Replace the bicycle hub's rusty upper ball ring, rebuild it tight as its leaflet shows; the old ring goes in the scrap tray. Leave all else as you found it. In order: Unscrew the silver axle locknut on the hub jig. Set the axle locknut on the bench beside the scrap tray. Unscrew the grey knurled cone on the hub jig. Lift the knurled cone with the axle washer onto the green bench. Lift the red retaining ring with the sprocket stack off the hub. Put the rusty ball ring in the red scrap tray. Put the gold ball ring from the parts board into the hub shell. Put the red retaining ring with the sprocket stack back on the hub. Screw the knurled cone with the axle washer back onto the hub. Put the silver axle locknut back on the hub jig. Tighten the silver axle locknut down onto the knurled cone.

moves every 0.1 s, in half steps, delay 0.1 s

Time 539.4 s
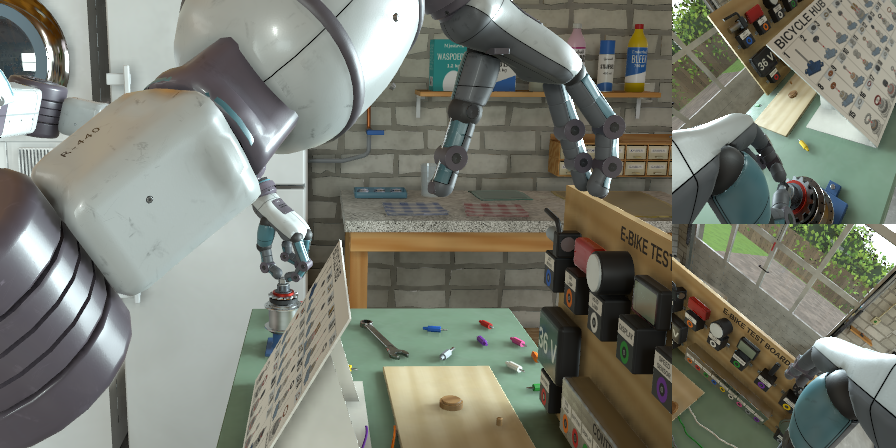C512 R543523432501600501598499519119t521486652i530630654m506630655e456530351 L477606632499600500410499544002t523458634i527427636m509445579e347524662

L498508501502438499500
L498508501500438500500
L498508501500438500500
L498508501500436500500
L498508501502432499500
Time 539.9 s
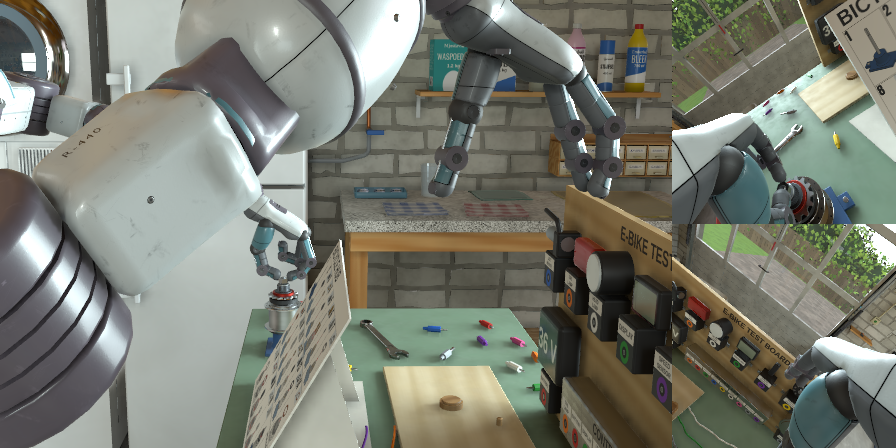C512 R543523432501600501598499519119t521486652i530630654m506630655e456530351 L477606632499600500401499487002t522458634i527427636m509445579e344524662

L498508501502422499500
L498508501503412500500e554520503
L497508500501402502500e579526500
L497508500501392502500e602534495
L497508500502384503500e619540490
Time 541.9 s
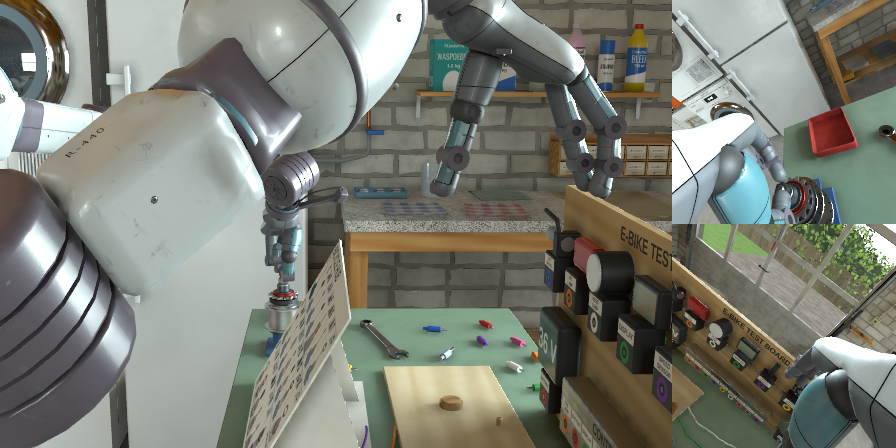C512 R544523433501600501598499519119t521486652i530630654m506630655e456530351 L476606632500600499529500404003t522459634i527426636m509445579e384538658

L497498502499612498500t501502500m500501505
L498500501498612497500i499498499m500500507
L500502500498612497500t501499499m500500507
L501500502498606497500m500500507
L500498500496598495500i500501500m500500505
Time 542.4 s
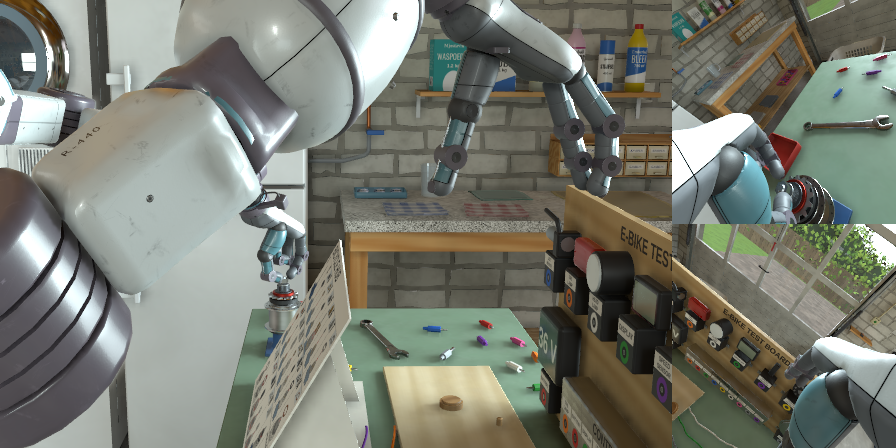C512 R543523433501600501598499520119t521486652i530630654m506630655e456530351 L476606632498600501439499421008t523462634i526422635m509446587e359530662

L501498502496590495500m500500503
L501498502495578496500m500500502
L501500502496570498500
L501498502496566498500
L501498502496564498500
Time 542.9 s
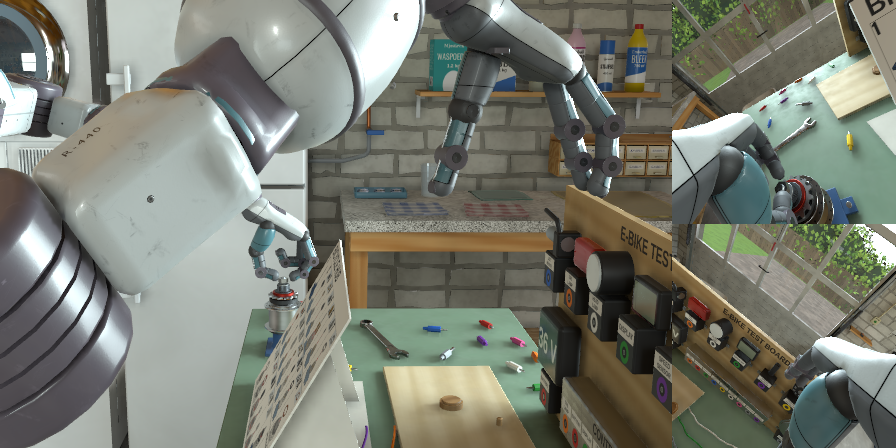C512 R543523433501600501598499519119t521486652i530630654m506630655e456530351 L476606632499600501401499485007t524462633i526422635m509446593e345524662

L503498500496560498500
L502500499497560500500
L502500499497562500500
L503500500497564500500
L503498500497566500500e538508502
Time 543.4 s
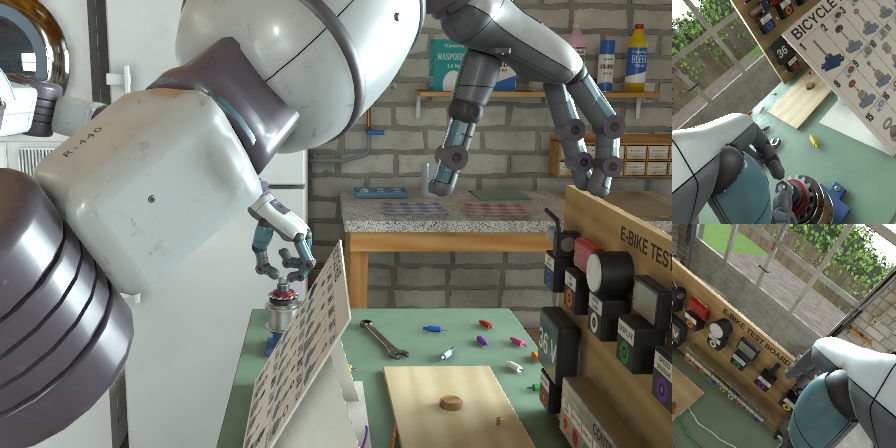C512 R543523433501600501598499519119t521486652i530630654m506630655e456530351 L477606632500600501408499539007t524461633i526422635m509446593e346524662

L502500499497570500500
L503496498497580500500
L500502497498590501500
L503500498498576501500
L503500498500552503500
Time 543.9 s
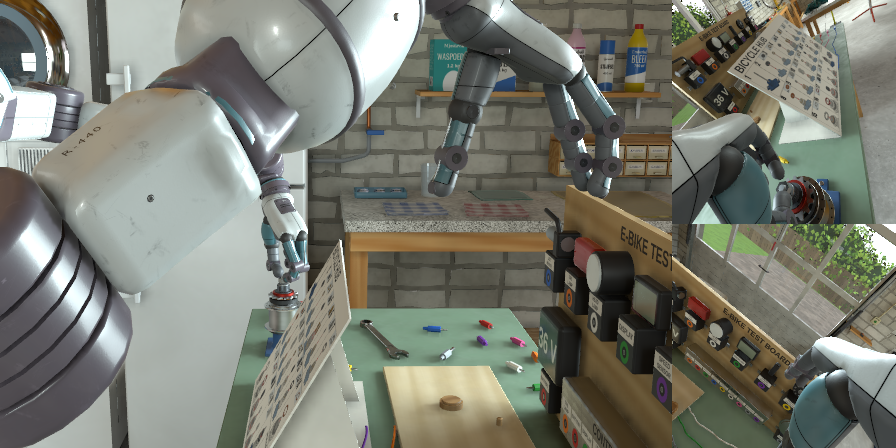C512 R543523433501600501598499519119t521486652i530630654m506630655e456529351 L477606632501600500458500591007t524461633i526422635m509446593e362529662

L499498498500528503500t500496500i500504500e530502498
L497498500i500505500
Lt500496500i500505500
Lt500497500i500505500
Lt501500499i501502499
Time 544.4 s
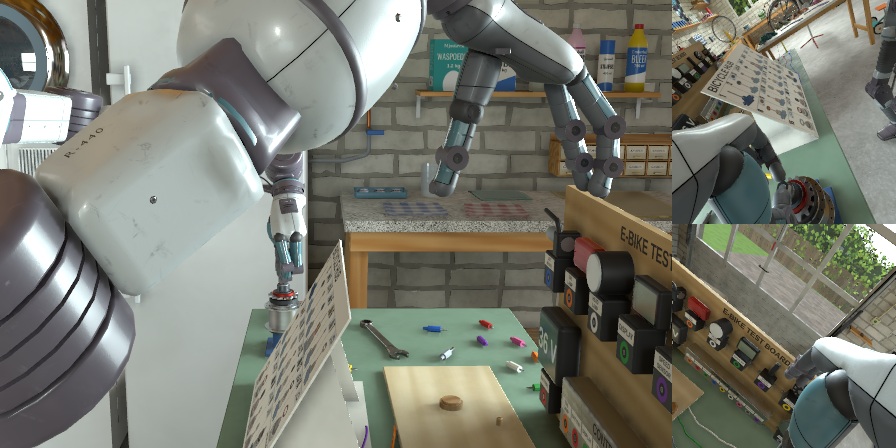C512 R543523433501600501598499519119t521486652i530630654m506630655e456530351 L477606632500600500474500597002t524459633i527426636m509446593e366530662

Lt502490495i502511494m500500497
Lt503480489i504519488m500501496
Lt504475485i505523484m500500496
Lm500500496
Lt504473485i505525484m500500496
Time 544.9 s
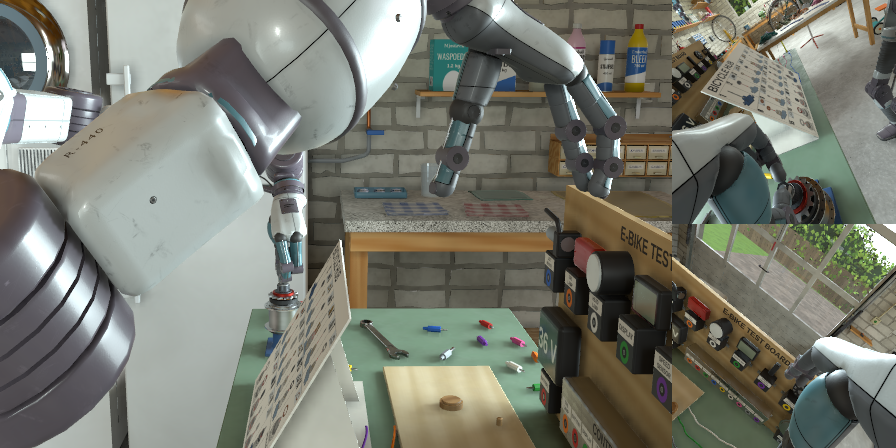C512 R543523433501600501598499519119t521486652i530630654m506630655e456530351 L477606632500600500474500597002t524459633i527427636m509446589e366530662

Lt504474485m500500496
Lt503478488i504522487m500500496
Lt503477487i504522486m500500496
L501502502500470500500t504474485i505525483m500500496
L500504503501428502500
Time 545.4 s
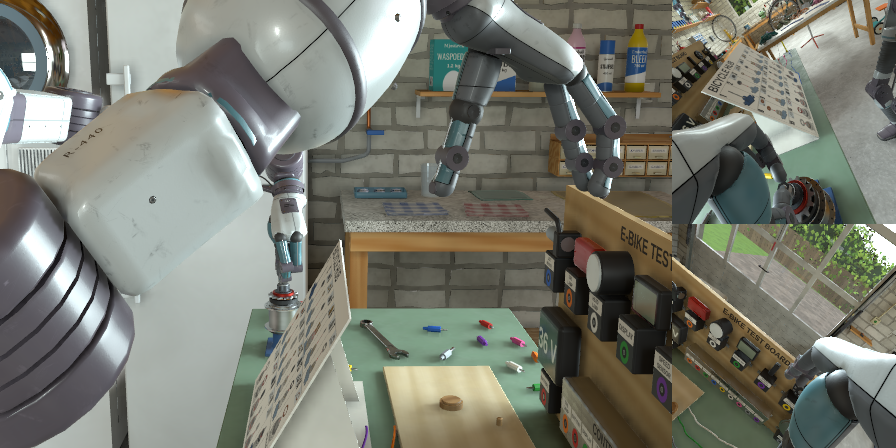C512 R543523433501600501598499519119t521486652i530630654m506630655e456530351 L477606632500600500474500597001t524458634i528427636m509446583e366530662

L500504503500410500500m500499498
L500506503499416498500t505473484
L500506503502424499500m500498499
L500508503502428499500
L500508503500434500500
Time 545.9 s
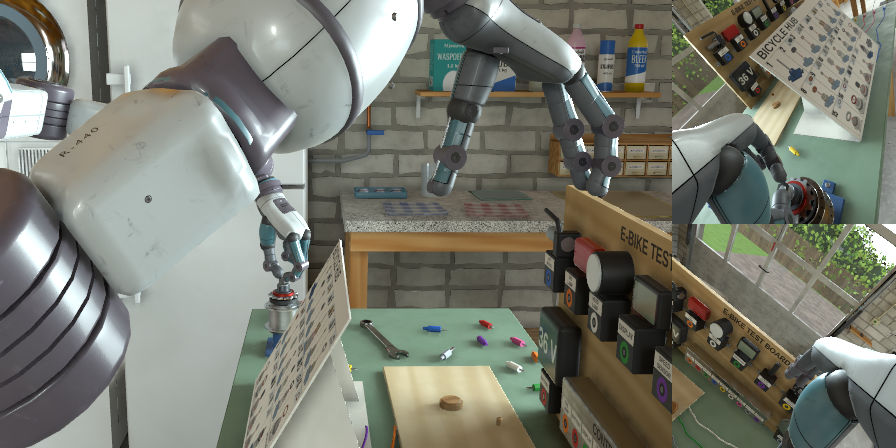C512 R543523432501600501598499519119t521486652i530630654m506630655e456530351 L477606632499600500421499561002t523458634i527428636m509445579e350525662

L497508502499438498500
L498508501499440498500
L498510501502438499500
L498510501502438499500
L498510501500438500500
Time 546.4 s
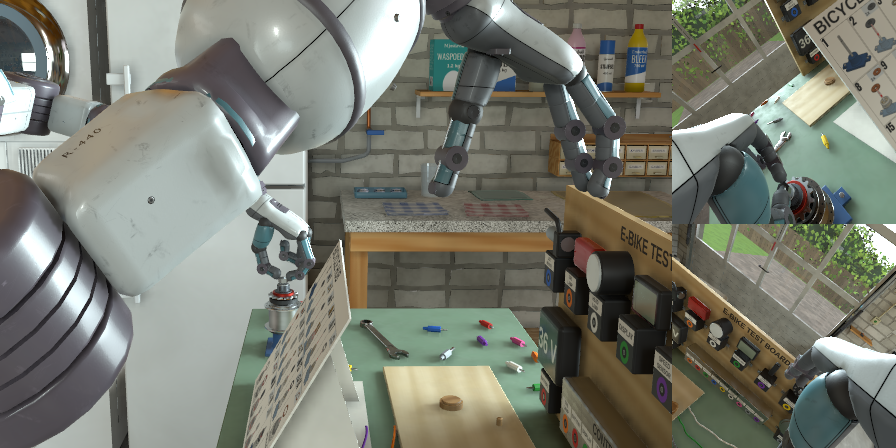C512 R543523433501600501598499519119t521486652i530630654m506630655e456530351 L477606632500600500400500505002t522458634i527428636m509444579e344523662

L498510501500436500500
L498510501501428502500
L497508500503418500500
L497508500503408500500e561520503
L497510500501398502500e586526499
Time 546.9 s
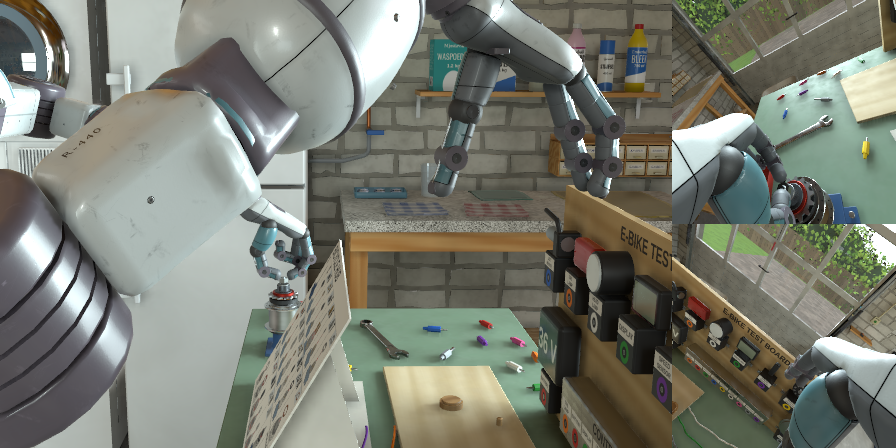C512 R543523432501600501598499519119t521486652i530630654m506630655e456530351 L476605632500600499416500445002t522458634i527427636m509444579e351526662

L497508500501390502500e609534493
L497508500502386503500e619542488
L499508498502402503500e607538484
L499508498502442503500e568524488
hold
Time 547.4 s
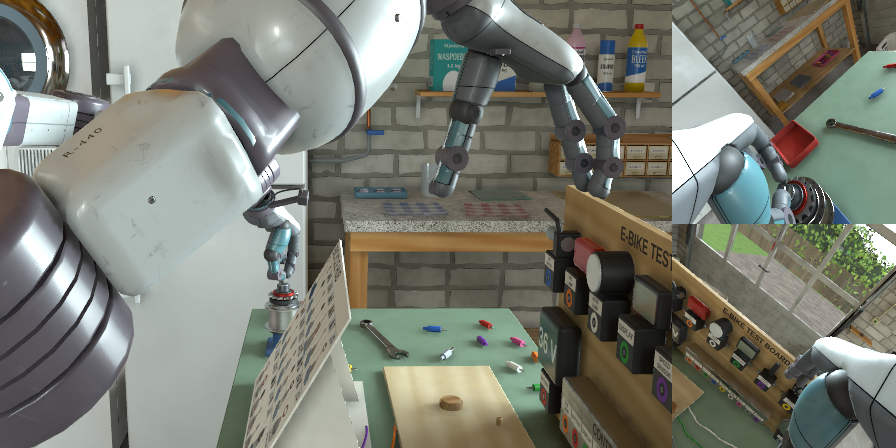C512 R543523432501600501598499519119t521486652i530630654m506630655e456530351 L476605632501600499484499401002t522458634i527428636m509444579e371533661

L500508500502496503500
hold
hold
L500506500t503483492i503516491
L500504500t500497499i500503499
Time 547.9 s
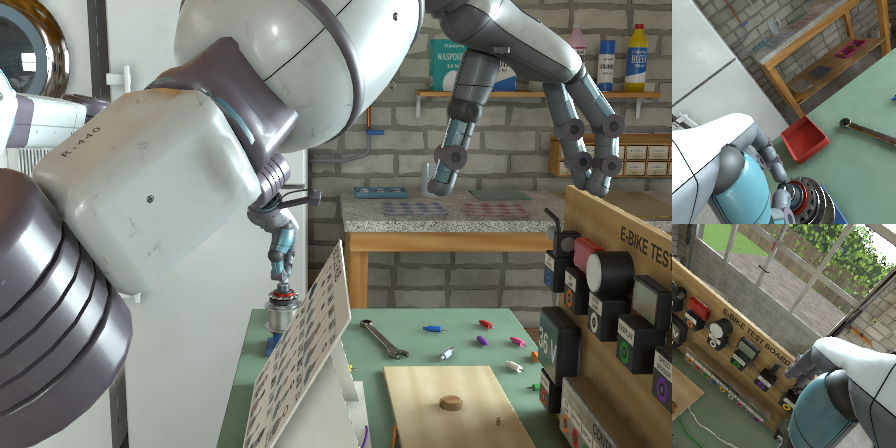C512 R543523433501600501598499519119t521486652i530630654m506630655e456530351 L476605632500600500492500400002t522458634i527428636m509444579e375534660

Lt499501500i499500500
L501504502500506500500i499499500
L500502500500538500500t500502500i499498500
L498500501500574500500
L497500502499594498500t500505500i499495500
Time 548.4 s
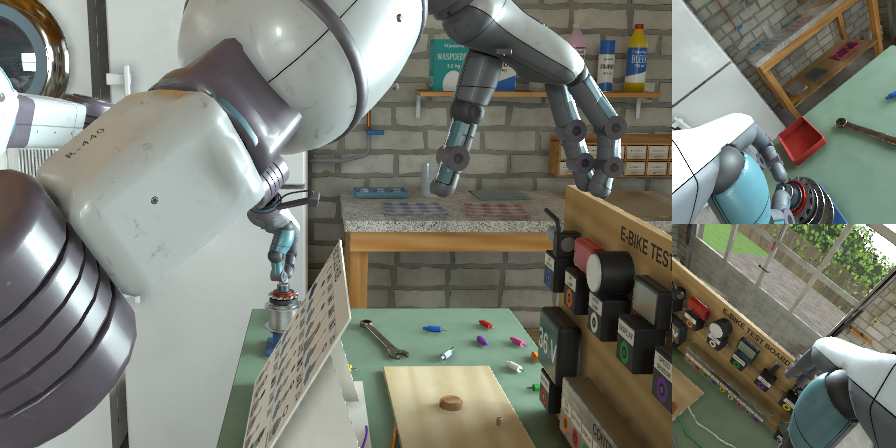C512 R544523433501600501598499519119t521486652i530630654m506630655e456530351 L477606632499600500476500403004t522460634i527426636m509444579e368532661

L498500501498600497500
L501500502496600498500t501502500m500501503
L503500500496598498500t502499500i500499499m500502508
L504498502498588497500m500502509
L503498500496578495500m500501509
